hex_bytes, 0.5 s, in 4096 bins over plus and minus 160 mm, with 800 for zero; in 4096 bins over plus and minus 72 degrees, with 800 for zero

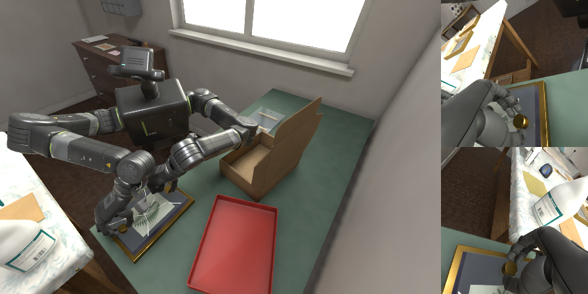R -298 571 269, 0 100 0, -86 0 -50, 23, tips 15 27 124, 24 65 126, 6 66 125, -10 40 66, -21 39 59. L -193 571 408, 0 100 1, 98 0 -18, 25, tips 15 -25 124, 23 -66 125, 7 -65 126, -10 -40 66, -22 -39 59. Base. Camera 605, -1 68 73, 100 1 0

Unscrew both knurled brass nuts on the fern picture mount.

8057F27F47FC7F53B4F6F81385F7DF7FC7CC7F07FF7D77EB8018007ED7FE8007E48108038057F67FA3A7F3980D78E7E98028377F67F48497E88008017F180A8007F38007FF7FF
